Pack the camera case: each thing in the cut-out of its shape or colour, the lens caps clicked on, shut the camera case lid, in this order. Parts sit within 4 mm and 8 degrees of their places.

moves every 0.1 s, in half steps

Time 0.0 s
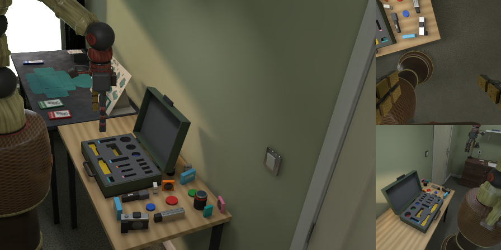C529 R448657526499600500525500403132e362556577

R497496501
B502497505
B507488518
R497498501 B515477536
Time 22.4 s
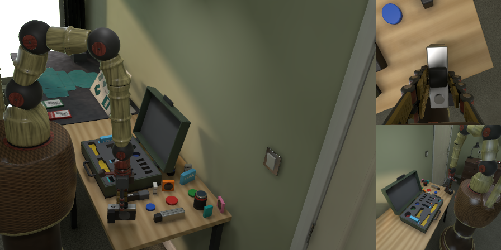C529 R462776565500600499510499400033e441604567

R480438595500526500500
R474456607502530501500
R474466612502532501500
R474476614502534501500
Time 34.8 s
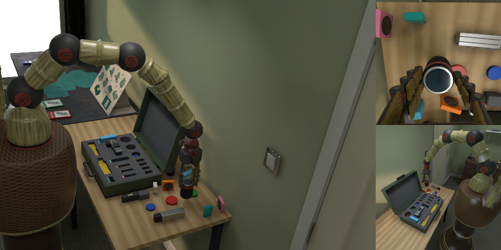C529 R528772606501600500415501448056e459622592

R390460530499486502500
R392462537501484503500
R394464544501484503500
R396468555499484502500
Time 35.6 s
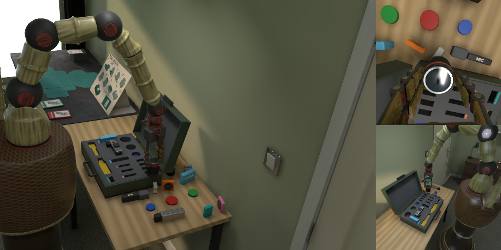C529 R487760627501600499429500430056e437600604

R415480581501480503500
R416482583501480503500
R419482586501482503500
R423484590502482501500
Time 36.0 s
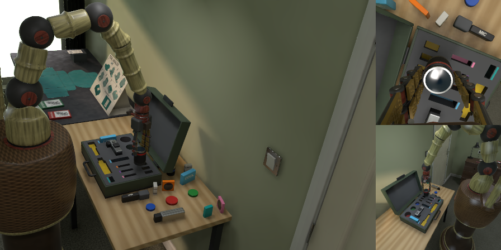C529 R470757644500600499439500421056e427596614

R426486593502480501500
R428488594502480501500
R429488594501482503500
R433488595501482503500
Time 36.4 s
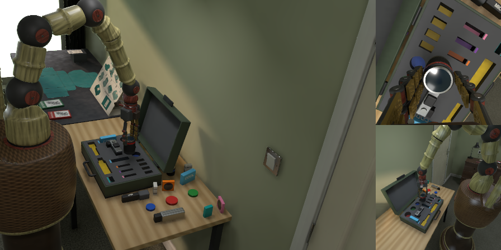C529 R457755661501600499449500414056e417595624

R436490599502482501500
R443492603502484501500
R451496606502484501500
R472502607501486503500
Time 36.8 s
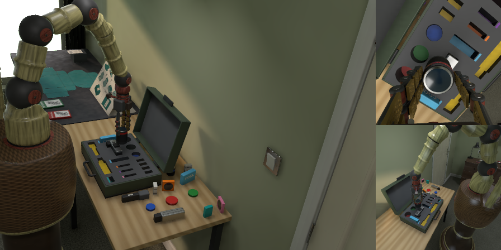C529 R444754684500600499461499408056e410598635

R491510605502488501500
R514524600502488501500
R524534591502488501500
R522540565
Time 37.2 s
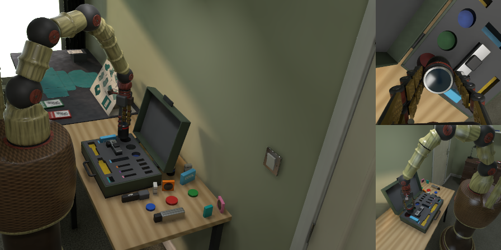C529 R445760704499600498469498405056e411609646

R512536534503496499500
R503522510
Re502522501
hold
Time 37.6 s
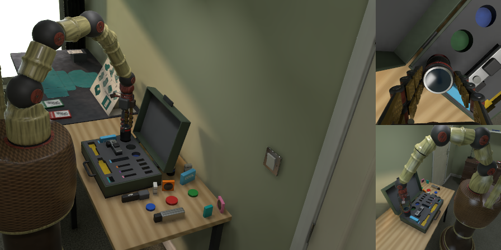C529 R446766709500600499471499404056e412614650

hold
hold
hold
hold
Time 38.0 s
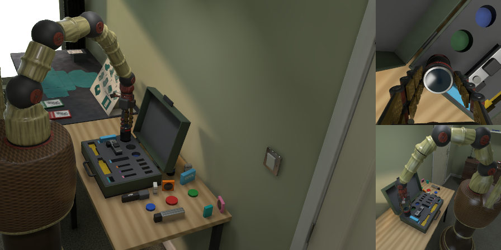C529 R446766709500600499471499404056e412615650

R502494494
R502494494
hold
hold
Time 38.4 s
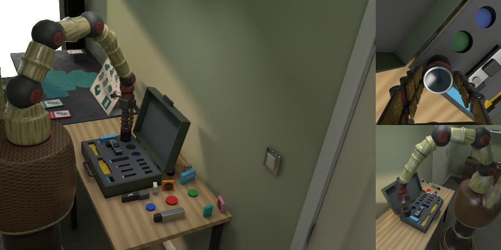C529 R447766709500600499470499404056e413615650

hold
R499500497502500501500
R499504496
R499506496502500501500
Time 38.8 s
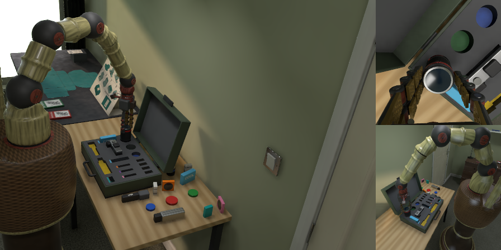C529 R447767709500600500470500404056e413616650

R501506498
R499506497
R499508496
R499506497
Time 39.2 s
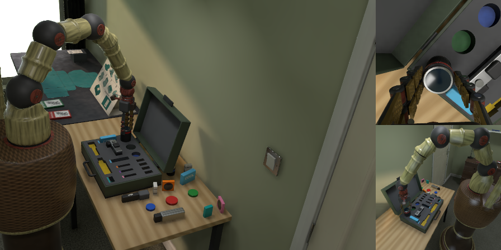C529 R447769709500600500471500404056e414617650

R499506497
R499504497
R499506496
R499506496
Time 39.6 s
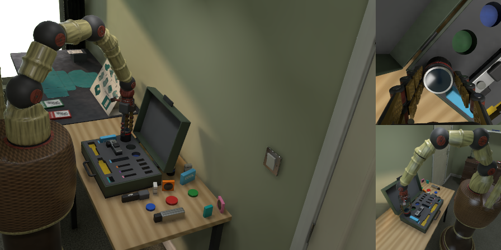C529 R447772709500600500471500404056e414619651

R499508496
R499506497
R499506497
R501506498
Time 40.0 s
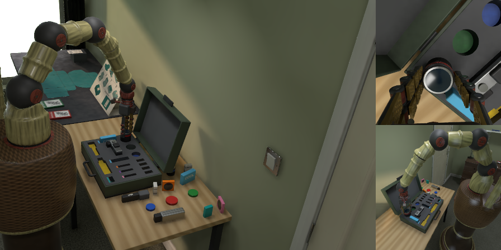C529 R447774709499600500471500404056e414621652

R499506497
R499506497
R499506497
R499506496
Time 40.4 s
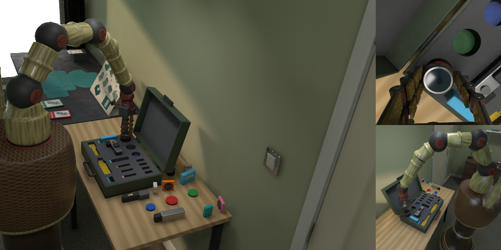C529 R447777709500600500471500404056e415623652

R501506496
R501506498
R499506497
R499506497
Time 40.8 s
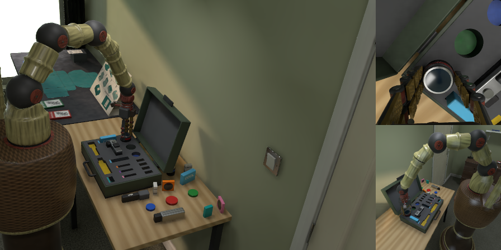C529 R447779709500600500471500404056e415625653

R499508496500500500510
R499504496
R499500497
R499496497
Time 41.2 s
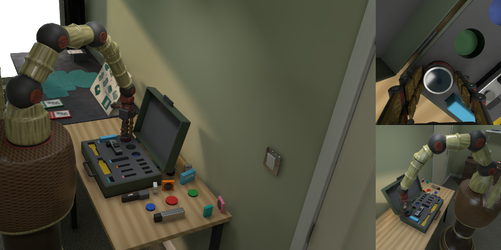C529 R447781709499600500471500404062e415626654

hold
hold
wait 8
R498496495
hold
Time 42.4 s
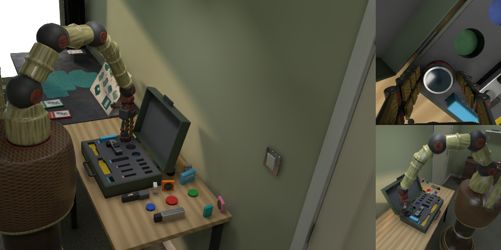C529 R447780709499600500471500404067e415626653

hold
hold
R499474497
R499454496502500501460
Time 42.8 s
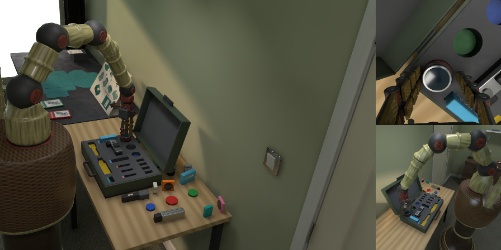C529 R446778708499600500471500404067e415625653

R507448486502498501460
R514464465500498500460
R530478438499496497500
R544488416499492496500
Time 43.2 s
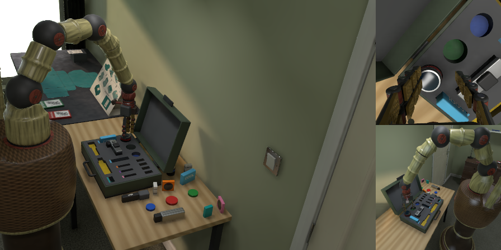C529 R451771700500600501473501404059e416617648

R554496398498488495462
R556498392498486495500
R557498395498484495500
R557498395498484493500
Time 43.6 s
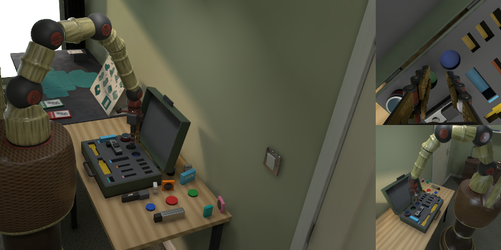C529 R462772679503600500483501401027e423613638

R557498395496484492500
R559498396496482492500
R560500394499482491500
R562498394499482491500
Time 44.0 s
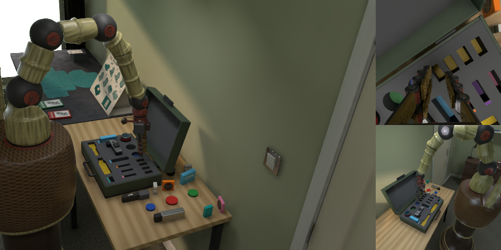C529 R474772658508600501495501400025e430610627

R562500394499482491500
R565498398498482493500
R566500400498484493500
R569500403498484493500
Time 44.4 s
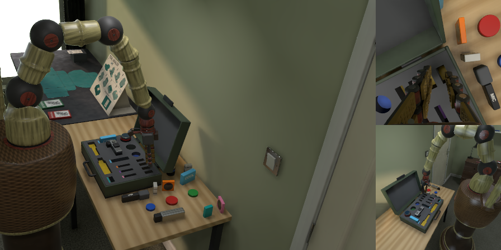C529 R487772638512599502507501400025e437609615

R571502410498486493500
R575504424498488493500
R573508455500490494500
R568514487499492496500
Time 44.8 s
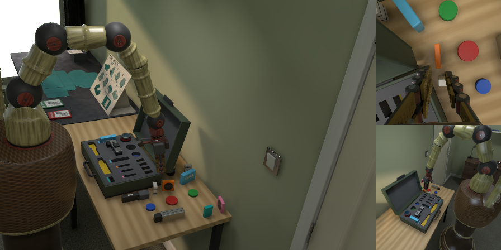C529 R501774625516599503516501401025e446611605

R549522506
R531528509499498497500
R511518504
hold
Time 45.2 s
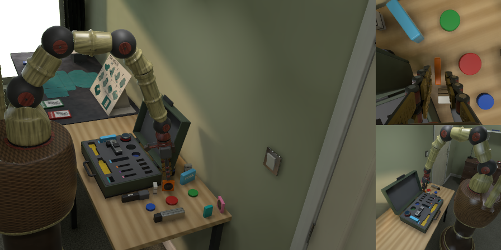C529 R507779626516599503517500401025e450617606

hold
hold
hold
R499498502
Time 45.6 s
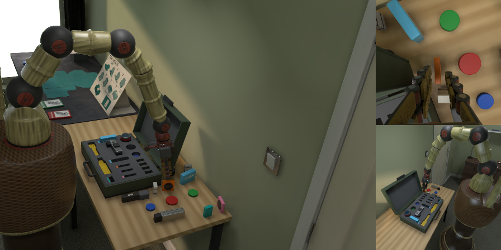C529 R507779626517599503517500401025e450617606

R499498504
hold
hold
hold
R501510498
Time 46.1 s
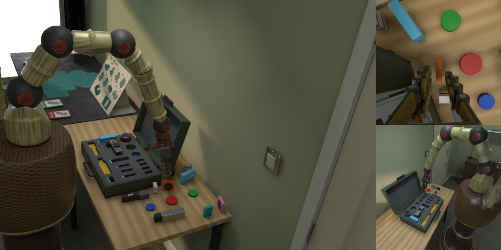C529 R507779627517599503517500401025e450617606

R503526499
R504538499
R506536500501500498482
R504528499
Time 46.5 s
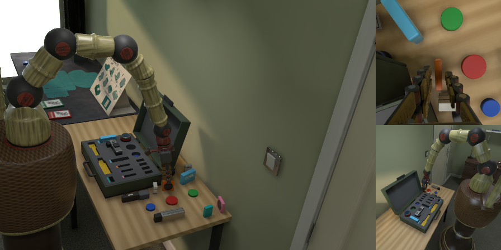C529 R509786627517599503517500401025e453623607

R500520500
R500508500
R496502499
hold
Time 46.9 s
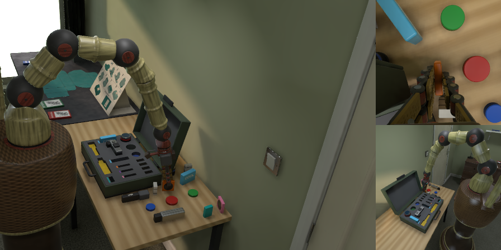C529 R509789627517598503517500401012e454626607

hold
hold
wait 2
R494476498500498500500
R488450498
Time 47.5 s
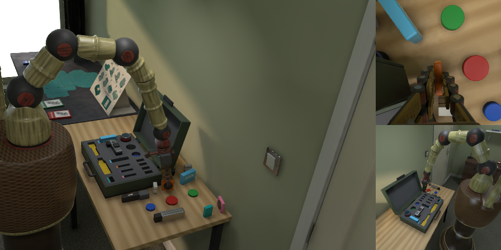C529 R508787627517598503518500402012e453625607

R479418499500494500500
R468402502500492500500
R456394506499490502500
R444398510499488502500
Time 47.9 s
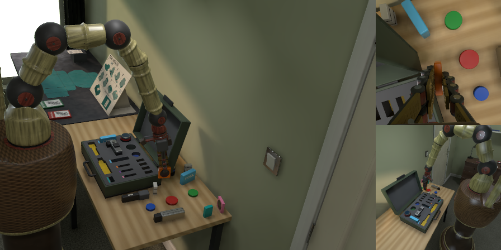C529 R501768628517598504523500403012e445609605

R430410518499488502500
R419424525499486502500
R408446534499486502500
R400464539499486502500
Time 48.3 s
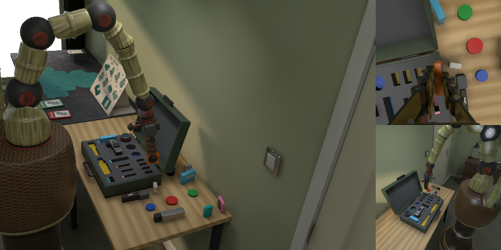C529 R485754633517598505532500405012e432594606

R393484541499486502500
R392496543499486502500
R390514543501486503500
R397528541502488501500
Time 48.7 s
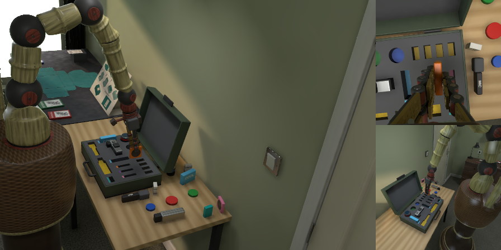C529 R466754641516598506540499408012e419591610

R414550534502488501500
R435566524502490501500
R462566512501494503500
R484552505501496503500
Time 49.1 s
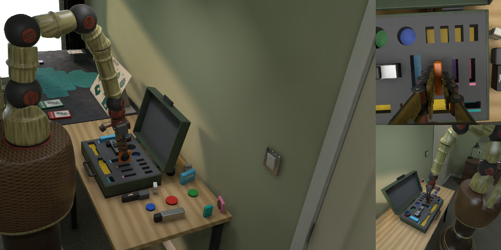C529 R453767647515599507546499411012e413600615

R496528499
hold
hold
R497496497
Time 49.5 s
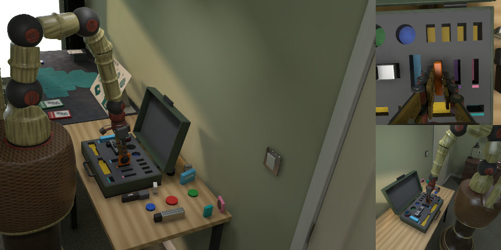C529 R453770647515599508547500412012e415603616

R497498497
R499500497
R499504496501500498500
R499508496
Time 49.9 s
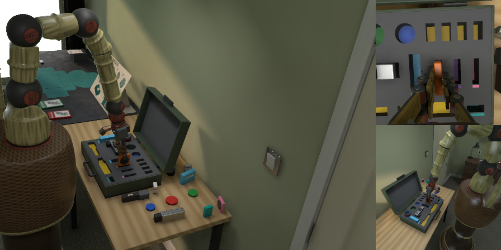C529 R452770647515599508547500412012e414604616

R499508496
R499508497
R499508497
R499508497
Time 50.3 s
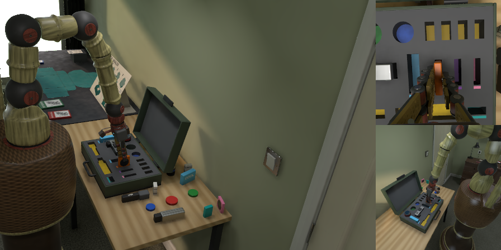C529 R452773647516598508547500412012e414607615

R499508497
R499510497
R499508497
R499508497
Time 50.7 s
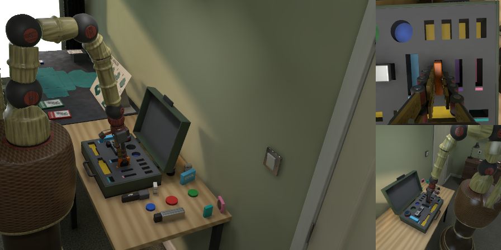C529 R452775647516598508547500412012e414609615

R499508497
R499510496
R499508496
R499508497
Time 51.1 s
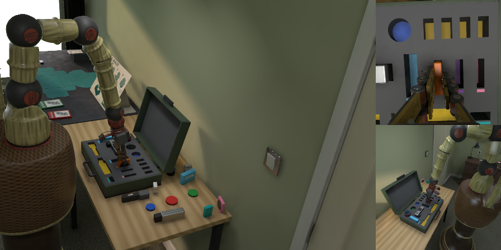C529 R452778647516598508547500412012e414611615

R499508497
R499508497502500501510
R501504498502500501509
hold
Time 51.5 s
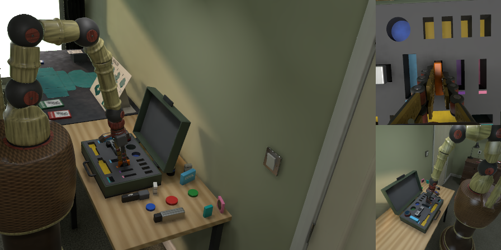C529 R452780647515598509547500412012e415613616

hold
hold
hold
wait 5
R498496495
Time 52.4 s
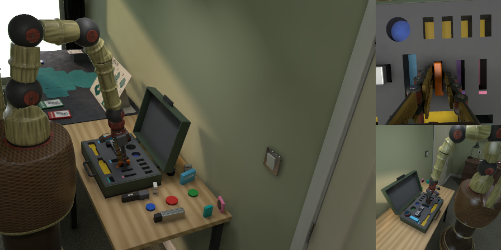C529 R452780647515598509547500412021e415613616

R498496493
hold
hold
hold
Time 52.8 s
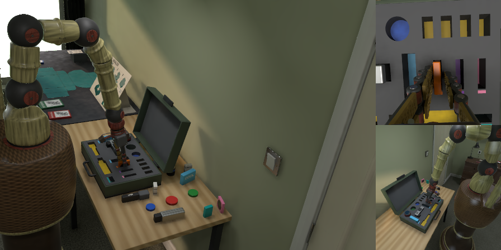C529 R452780646515598509547500412021e415613616

R497478497
R494458494500500500517
R498448482
R504456465497502501500
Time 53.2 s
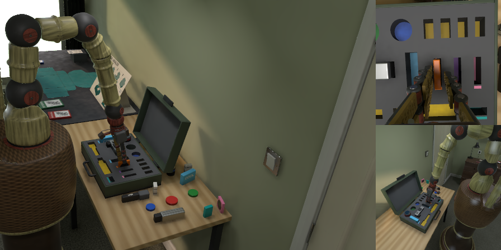C529 R452773645515598509547500412021e414607614

R519472439496504505500
R533488416495504509500
R545504401494504511500
R550512397494506513500
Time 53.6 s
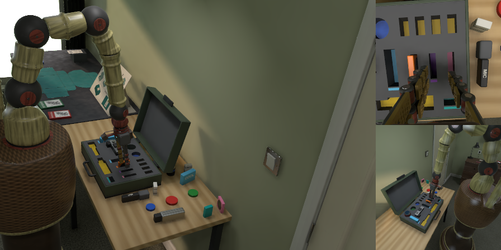C529 R457770631511599506545500411038e428600612

R548520396492506512500
R546528397492506512500
R540540408493504508500
R533550423496504507500
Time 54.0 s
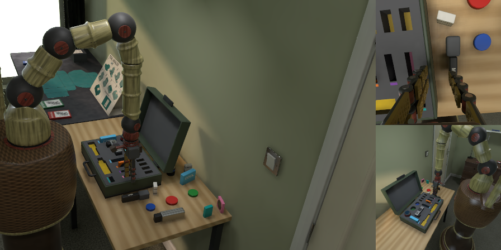C529 R466777611502600502541500409038e452603605

R523552453496502505500
R512544479497502503500
R505524498
hold
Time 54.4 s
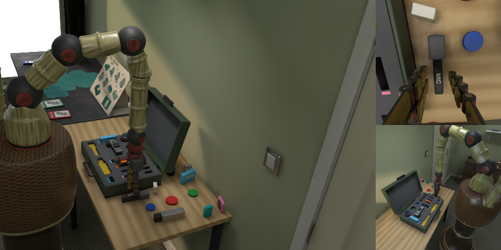C529 R470786604499600500540500408038e459612601

R497496501
hold
hold
hold
